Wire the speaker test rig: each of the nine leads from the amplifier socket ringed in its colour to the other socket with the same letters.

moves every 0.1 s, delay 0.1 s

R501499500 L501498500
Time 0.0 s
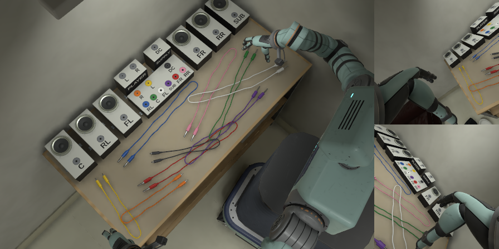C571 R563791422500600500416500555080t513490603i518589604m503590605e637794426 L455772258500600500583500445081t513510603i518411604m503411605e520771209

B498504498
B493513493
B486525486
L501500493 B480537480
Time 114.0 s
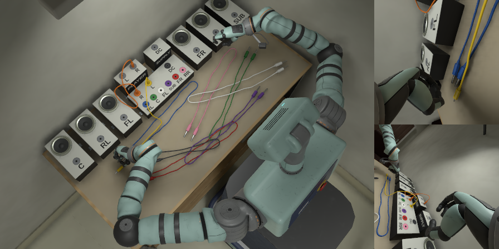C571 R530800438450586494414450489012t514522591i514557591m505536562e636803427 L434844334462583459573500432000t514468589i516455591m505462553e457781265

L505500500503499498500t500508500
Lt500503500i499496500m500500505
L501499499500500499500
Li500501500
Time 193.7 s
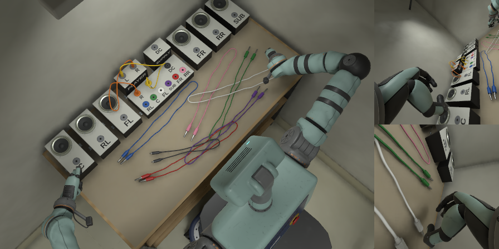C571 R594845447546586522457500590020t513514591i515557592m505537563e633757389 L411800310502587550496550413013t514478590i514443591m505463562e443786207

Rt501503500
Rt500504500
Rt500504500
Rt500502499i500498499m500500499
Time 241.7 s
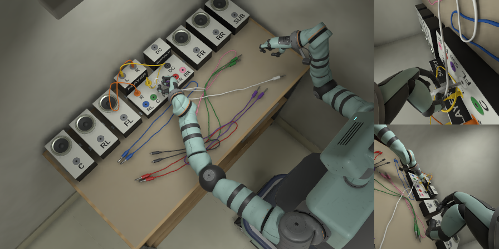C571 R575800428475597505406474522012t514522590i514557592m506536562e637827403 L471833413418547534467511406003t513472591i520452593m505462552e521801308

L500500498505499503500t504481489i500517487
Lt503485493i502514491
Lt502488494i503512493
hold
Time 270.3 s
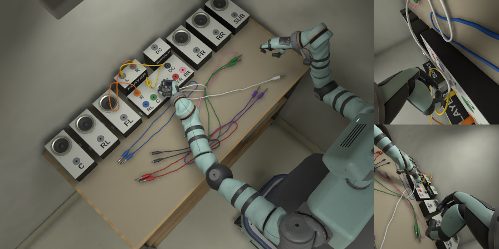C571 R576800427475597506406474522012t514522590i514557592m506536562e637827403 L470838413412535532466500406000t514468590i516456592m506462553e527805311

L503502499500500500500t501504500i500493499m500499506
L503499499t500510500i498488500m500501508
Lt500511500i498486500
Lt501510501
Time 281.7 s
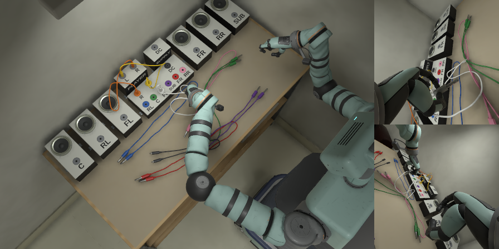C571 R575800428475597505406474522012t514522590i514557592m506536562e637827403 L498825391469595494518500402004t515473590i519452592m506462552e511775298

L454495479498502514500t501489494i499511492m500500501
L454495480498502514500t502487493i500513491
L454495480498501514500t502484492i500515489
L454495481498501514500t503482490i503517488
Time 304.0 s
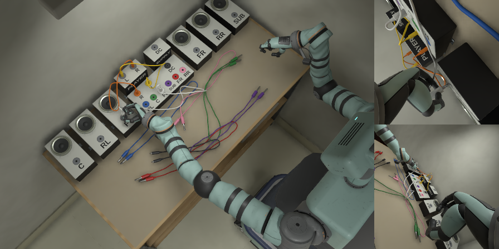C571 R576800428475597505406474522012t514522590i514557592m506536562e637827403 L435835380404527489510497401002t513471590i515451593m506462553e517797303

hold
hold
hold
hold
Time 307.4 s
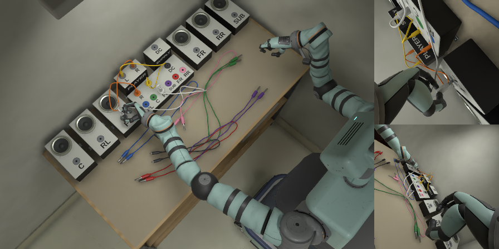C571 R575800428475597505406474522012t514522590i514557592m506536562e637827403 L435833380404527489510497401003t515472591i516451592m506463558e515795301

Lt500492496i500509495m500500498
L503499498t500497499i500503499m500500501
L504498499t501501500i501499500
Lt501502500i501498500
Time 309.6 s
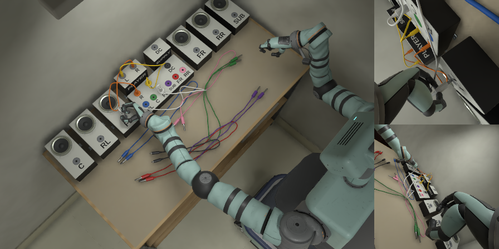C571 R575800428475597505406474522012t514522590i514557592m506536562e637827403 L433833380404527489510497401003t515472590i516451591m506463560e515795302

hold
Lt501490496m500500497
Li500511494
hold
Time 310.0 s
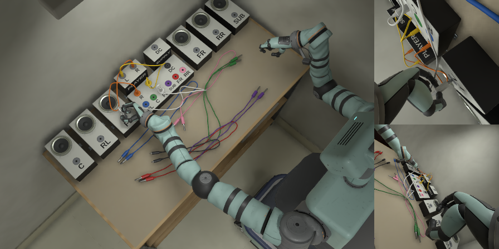C571 R575800428475597505406474522012t514522590i514557592m506536562e637827403 L434833380404527489510497401002t515472590i517451592m506463557e515795302

Lt502484492i502516490m500500498
Lt502479487i504520485
Lt503479487m500499498
hold
Li505521485
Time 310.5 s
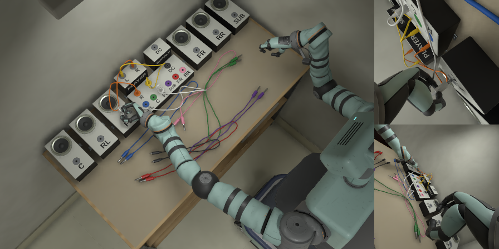C571 R575800428475597505406474522012t514522590i514557592m506536562e637827403 L434833380404527489510497401002t515471590i516451591m506462553e515795302

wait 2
L503500498
L503502499
L503505499
L503507499
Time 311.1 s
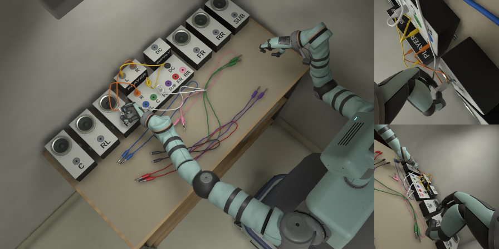C571 R575800428475597506406474522012t514522590i514557592m506536562e637827403 L434833380404527489510497401002t515471590i515452592m506462553e516795303

hold
hold
hold
hold
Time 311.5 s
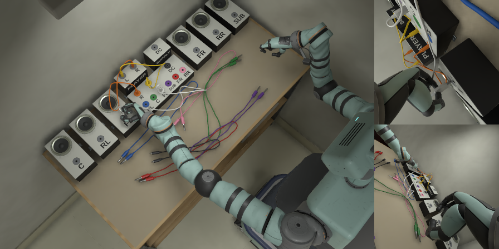C571 R576800428475597505406474522012t514522590i514557592m506536562e637827403 L434834380404527489510497401002t513471590i515451592m506462553e517796304

hold
L503503498t504484491i504517489
L503502498t501494497i501507497
L504500499t500501500i500501500
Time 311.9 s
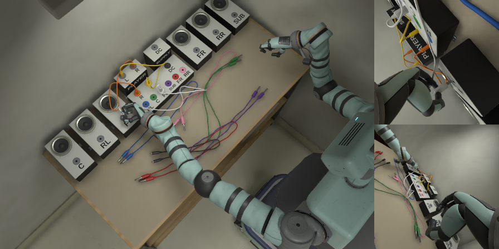C571 R575800428475597505406474522012t514522590i514557592m506536562e637827403 L434834380404527489510497401002t513471590i515451592m506462553e517796304

L504499499t500501500i500499500
Lt501502499i500499499
L502496498i500498499
L502494497t500504500i499496499e501496503
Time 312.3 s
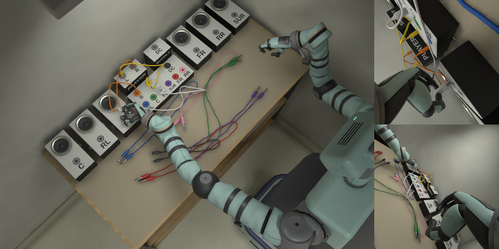C571 R575800428475597505406474522012t514522590i514557592m506536562e637827403 L434834380404527489510497401005t513473590i515449592m506462553e516796302

L502492497e500494502
L502491497t500501501i500497500m500501502
L502492498t501500500m500501505
Lm500501506
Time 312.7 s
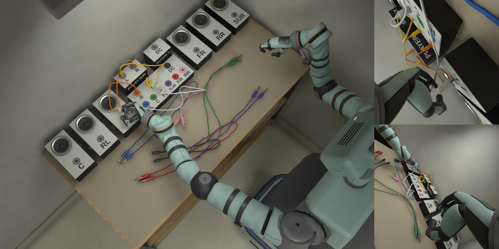C571 R575800428475597505406474522012t514522590i514557592m506536562e637827403 L435832380404527489510497401009t513476590i515446592m506463554e515793301

Lt501500500m500501506
Lm500500505
hold
Lt501498501i500503500
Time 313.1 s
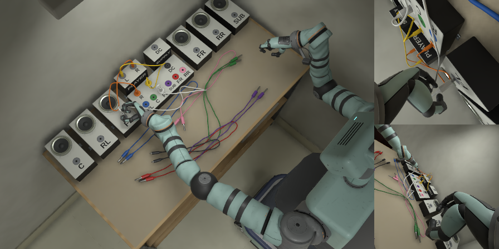C571 R575800428475597505406474522012t514522590i514557592m506536562e637827403 L435831380404527489510497401009t514476590i515445592m506464561e514793301

Lt500495500i500505500
Li500505500
Lt500497500i501505500
Li501505500
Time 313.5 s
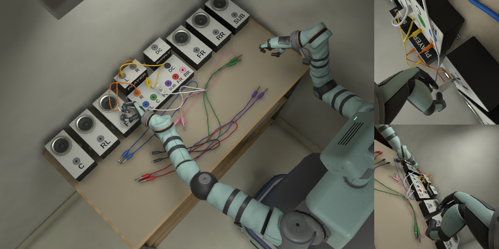C571 R575800428475597505406474522012t514522590i514557592m506536562e637827403 L435831380404527489510497401003t514472590i515450592m506464562e514793301

Lt500499500i500501500
Lt500498500
Lt500496500i500499499
Lt501500499i501503498
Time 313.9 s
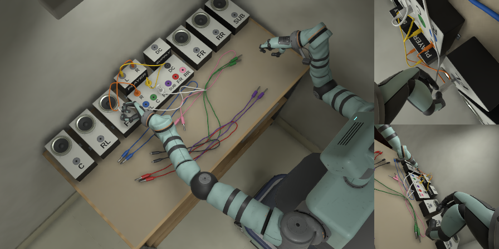C571 R575800428475597505406474522012t514522590i514557592m506536562e637827403 L435831380404527489510497401001t514470591i515451592m506463562e514793301

Lt501497498i501506497m500500498
Li501507497m500500497
Lt501496498i501507497
Lt501495497i501506497m500500497
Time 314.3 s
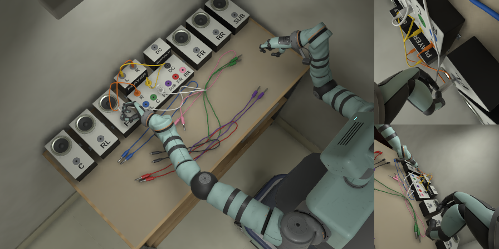C571 R575800428475597505406474522012t514522590i514557592m506536562e637827403 L435831380404527489510497401000t515469590i516454591m506463560e514793301

Lt501494497i501507497m500500497
Lt501493496i502508496
Lt501494497i501506497
L503499498t500498499i500502499m500500501
L504500498t500501500i499500499
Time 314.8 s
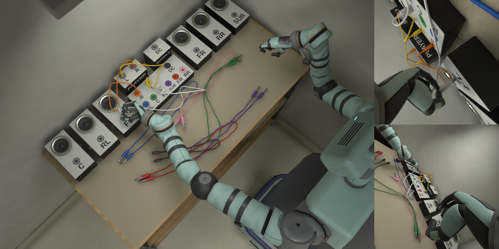C571 R575800428475597505406474522012t514522590i514557592m506536562e637827403 L435831380404527489510497401000t515469590i517454592m506463557e514793301

Lt500502500i500498500
Lt500503500i500497500
L500498498t500503500i500497500
L498498498t500505500i499493500m500500501
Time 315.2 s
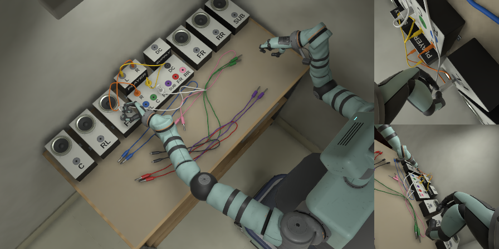C571 R575800428475597505406474522012t514522590i514557592m506536562e637827403 L435831380404527489510497401000t515471590i516452591m506463558e514793301

L497498498i499492500m500500503
L497498497i498493500
Li499497500m499500503
L501498498i500501500
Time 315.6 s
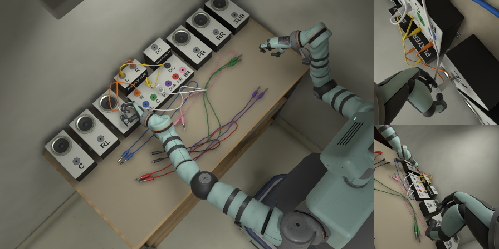C571 R575800428475597505406474522012t514522590i514557592m506536562e637827403 L433831380404527489510497401009t515475590i515445591m506463560e515793302

hold
Lm500500501
hold
Lt500497500i500503500
Lt500496500i500505500
hold
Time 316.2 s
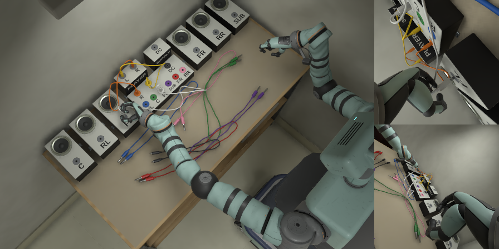C571 R575800428475597505406474522012t514522590i514557592m506536562e637827403 L433831380404527489510497401007t515474590i515446591m505464562e515793302

Li501505500
Lt500498500i501505500
Li501505500
Lt500498501i500499500
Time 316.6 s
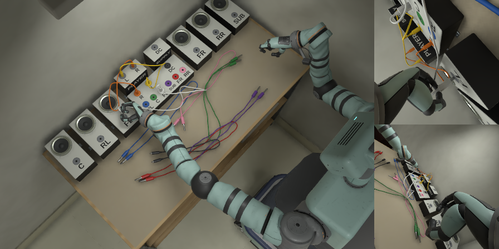C571 R575800428475597505406474522012t514522590i514557592m506536562e637827403 L433831380404527489510497401001t515471590i516452592m505464562e515793302

Lt500497501
Lt500496500
Lt500499499i500503499
Lt501498498i501507498m500500498
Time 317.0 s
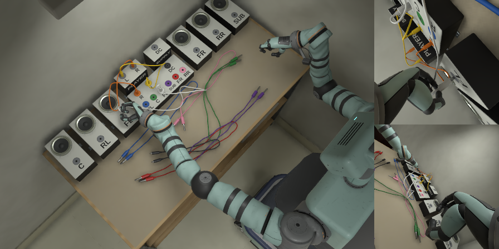C571 R575800428475597505406474522012t514522590i514557592m506536562e637827403 L433831380404527489510497401000t515469591i515450592m505464562e515793302

Li501507497m500500497
Lt501497498
Lt500495497i501506497m500500497
Lt500494497i501506497m500500497
Lt500493497i501507497
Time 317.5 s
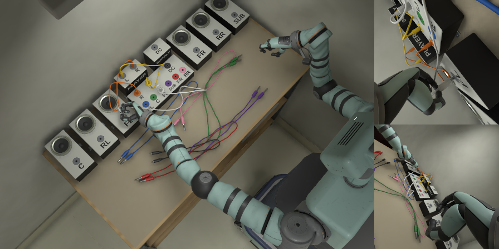C571 R575800428475597505406474522012t514522590i514557592m506536562e637827403 L433831380404527489510497401000t515469590i516453591m505463559e515793302

Lt501492496i502508496m500500497
Lt502489494i503512493
L504500499t503482488i504518487m500500497
L505504499t503479485i504521483
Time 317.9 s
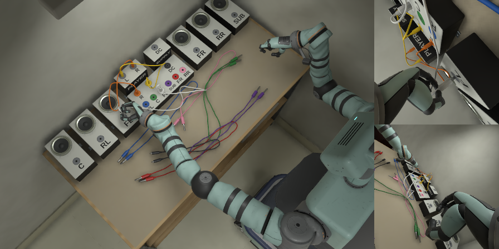C571 R575800428475597505406474522012t514522590i514557592m506536562e637827403 L433831380404527489510497401000t515468590i517454592m505463556e515793302

L504506499m500499498
L504509499t504479485
L503512499m500499499
L502515499i505521483
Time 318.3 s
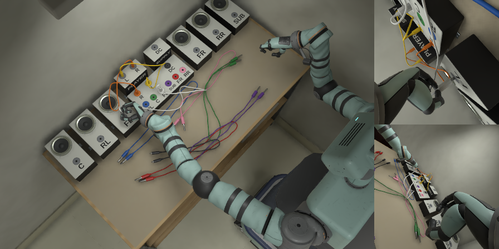C571 R576800427475597506406474522012t514522590i514557592m506536562e637827403 L434831380404526489511497401000t514467590i516454592m505463553e516794303

L502516499
L502513499
hold
L503509499
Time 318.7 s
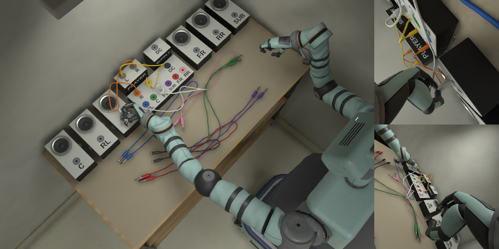C571 R576800428475597505406474522012t514522590i514557592m506536562e637827403 L434834380404526489511497401000t514466590i516454592m505462553e517796304

L503509499t504479484i505522482
hold
Li505522483
L503506499t503487491i503514489m500500502
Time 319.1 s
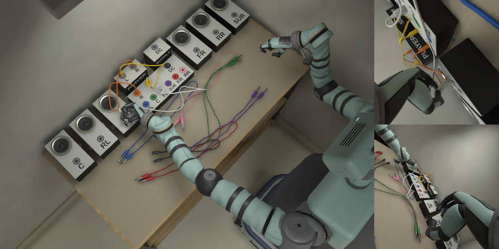C571 R576800428475597505406474522012t514522590i514557592m506536562e637827403 L434834380404526489511497401000t514466590i516454592m505462553e518796305

L504504499t501501499i500500497m500501504
L504501499500500500500t500511501i499490499m500501505
L504499498t500513501i499489499
L503498498t500513502i498488501
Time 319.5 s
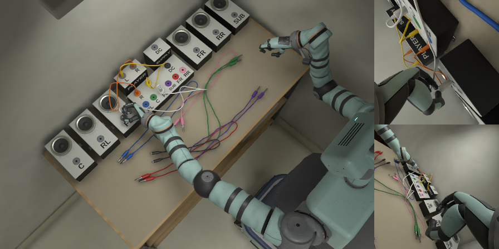C571 R575800428475597505406474522012t514522590i514557592m506536562e637827403 L434834380404527489511497401002t514471590i515450590m505463557e516796303

L502497498500500501500t500506500i499494501m500500505
Lt500501499i500499500
Lt500498499i500501500
hold
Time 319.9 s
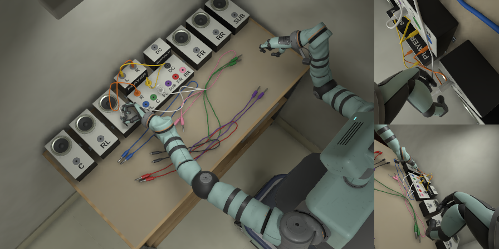C571 R575800428475597505406474522012t514522590i514557592m506536562e637827403 L434834380404526489511497401014t514479591i514442591m505464562e516795302

L501497498
L502495499
L505493499
L509490498
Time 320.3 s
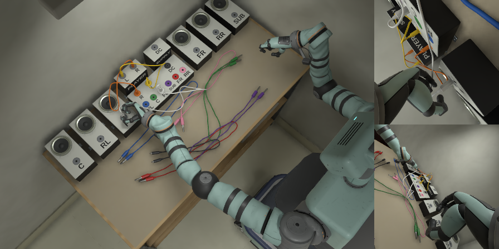C571 R575800428475597505406474522012t514522590i514557592m506536562e637827403 L435833380404526489511497401013t514478590i514443591m505463562e515795302

L515488499
L519487497501500499500
L521486490502499495500
L522486482502498492500e486485474
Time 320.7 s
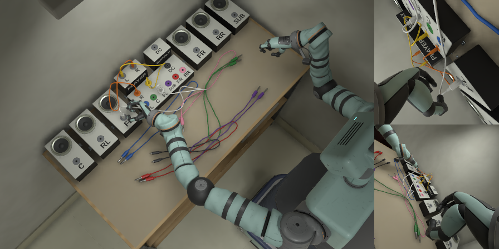C571 R575800428475597505406474522012t514522590i514557592m506536562e637827403 L441828379405528489511498401013t514478590i514443591m505463562e512792296

L521485472504498488500e485482466
L519484465506498485500e486482460
L518484461506498483500e488481459
L518485460506498483500
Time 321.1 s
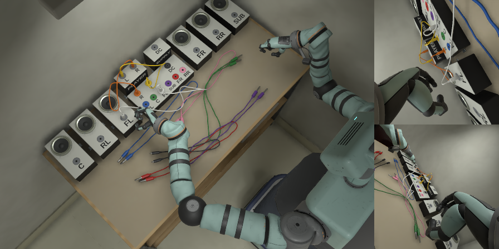C571 R575800428475597505406474522012t514522590i514557592m506536562e637827403 L450822367412546489513503401013t514478590i514443591m505463562e505784280

L518485461506498483500
L518484461506498482500
L518485461507498482500
L518484461507498483500
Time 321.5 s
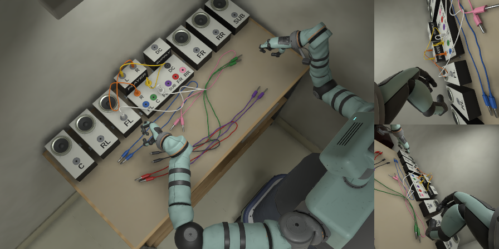C571 R575800428475597505406474522012t514522590i514557592m506536562e637827404 L459817350427568493517508402013t514478590i514443591m505463562e502776260

L518485461507499483500
L518485461507499483500
L517485460508499483500
L517485460508500483500
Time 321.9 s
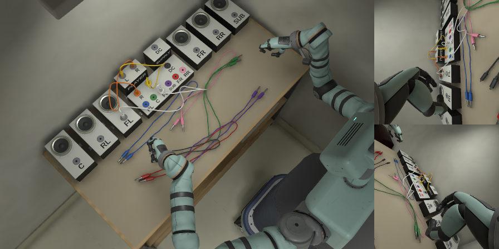C571 R575800428475597505406474522012t514522590i514557592m506536562e637827403 L467811333446584500521514403013t514478590i514443591m505463562e507767241

L518485461508500483500
L518485461508500483500
L518485460508501484500
L517485461508501484500
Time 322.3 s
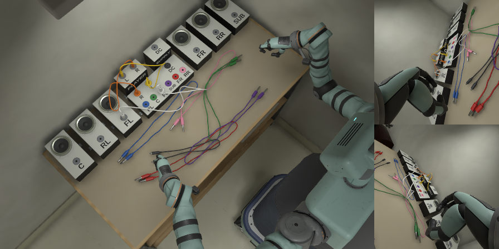C571 R575800428475597505406474522012t514522590i514557592m506536562e637827403 L476806316468594511525520405013t514478590i514443591m505463562e517759222

L516486463508501484500
L514486467507501486500
L510489475506500490500
L507492484504500494500
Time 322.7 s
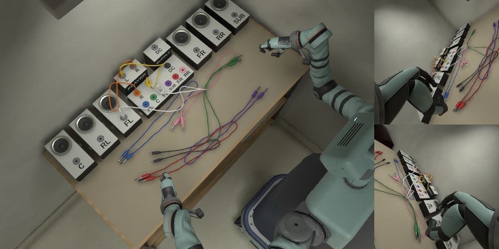C571 R575800428475597506406474522012t514522590i514557592m506536562e637827403 L483801302488597522528525407013t514478590i514443591m505463562e531752210

L503496493502501497500
L501498498
hold
hold
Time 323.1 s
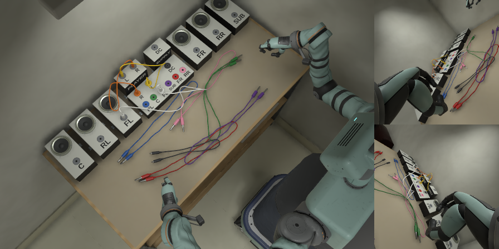C571 R575800428475597505406474522012t514522590i514557592m506536562e637827403 L485800299492596525528526408013t514478590i514443591m505463562e535752207

hold
hold
L501498501
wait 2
L501499500
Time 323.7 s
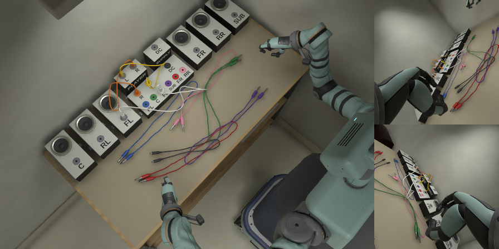C571 R575800428475597506406474522012t514522590i514557592m506536562e637827403 L484800299492597525529526408013t514478590i514443591m505463562e535752207

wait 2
B503504500
B511513500
B522525500
B530534501
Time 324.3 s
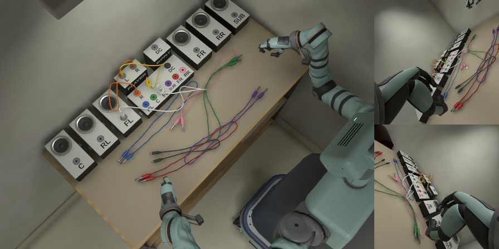C571 R574800427474596505406474522012t514522590i514557592m506536562e634827403 L483799299491596525528526408013t514478590i514443591m505463562e531752207

B533538501
B532538501
B527532500
B518521500
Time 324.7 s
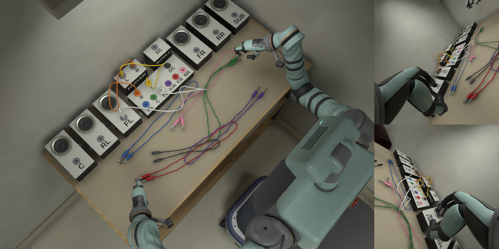C571 R549800425475597505406475521012t514522590i514557592m506536562e612827401 L459801297492597525529526408013t514478590i514443591m505463562e510752205

B507509500
hold
hold
hold
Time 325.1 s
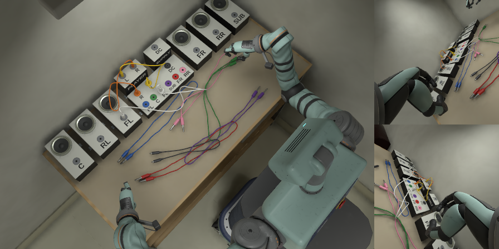C571 R544800424475597505406474522012t514522590i514557592m506536562e606827400 L453800295492596525529526408013t514478590i514443591m505463562e504752203

hold
hold
hold
hold
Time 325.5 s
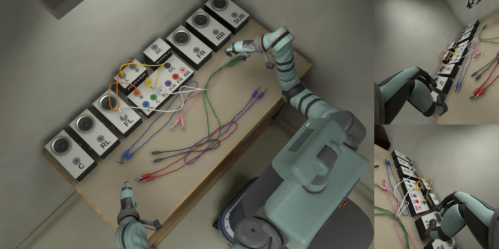C571 R543800424475597505406475521012t514522590i514557592m506536562e605827400 L453800295492597525529526408013t514478590i514443591m505463562e503752204

hold
hold
R495502496499498500500t500497500i500503500
R489506491497496499500t499491500i499508500
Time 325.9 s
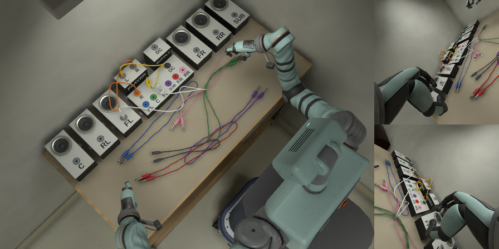C571 R544800424475597506406474521012t514522590i514557592m506536562e605827400 L453800295492596525529526408013t514478590i514443591m505463562e504752204

R480510485495492498500t499486501i498514501
R473515480493489497500t499483508i499517508e480502488
R468519477492488496500t499484512i499516513e476502484
R466521475491488496500t500488511e475502483
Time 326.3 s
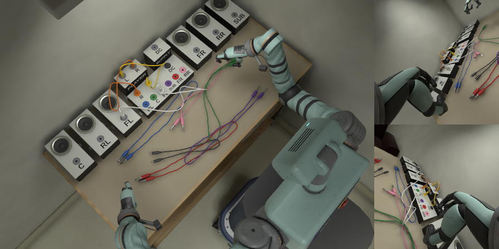C571 R535805418478597496403479512031t513510593i513570594m506536562e600828397 L453800295492597525529526408013t514478590i514443591m505463562e504752204

R466524476492488496500t500494506i500504505e476502482
R467526477493488496500
R469528477493489496500t500499501e486499490
R470529477493489496500e491496496
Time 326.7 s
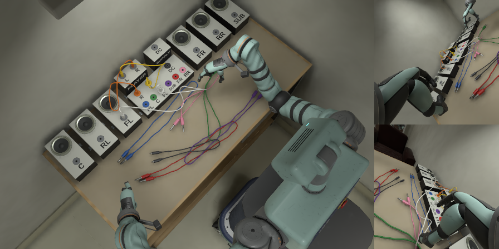C571 R520816406488597480401487496048t513498603i513581605m506536562e590828390 L453800295492597525529526408013t514478590i514443591m505463562e504752204

R470529478493490495500e490492498
R471529479494491495500e488489500
R472528480495491496500e486487501
R474527481495491496500e485483502
